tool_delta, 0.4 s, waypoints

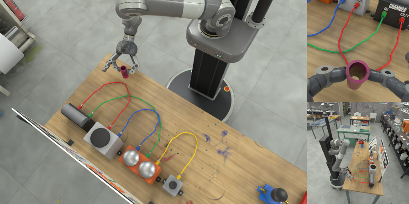R -247 1195 678, -25 64 -73, -96 -7 26, 30, tips 0 -30 157, 30 97 176, 0 23 160, -30 105 171. Base. Camera 1297, -6 92 38, 100 7 0

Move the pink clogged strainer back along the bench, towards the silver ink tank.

R517436544501500500486t500508497i500498501m500488495r500490505 B500500500
